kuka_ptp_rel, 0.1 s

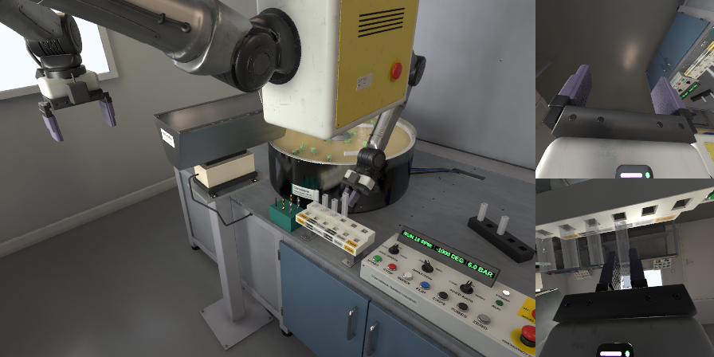R joints 27 64 -112 104 27 8 -13, 127 -265 190, 4 71 -71, -100 5 0, 17. L joints 10 117 -19 132 106 -67 32, 313 438 634, 0 0 -100, 0 -100 0, 94. Torso joints 605. Base. Camera -438 622 858, 65 -59 -48, -69 -72 -6

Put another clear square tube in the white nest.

R: PTP_REL {A1 -0.15, A2 -0.30, A3 0.02, A4 -0.55, A5 -0.01, A6 0.28, A7 0.04}
R: GRIP(10.0)
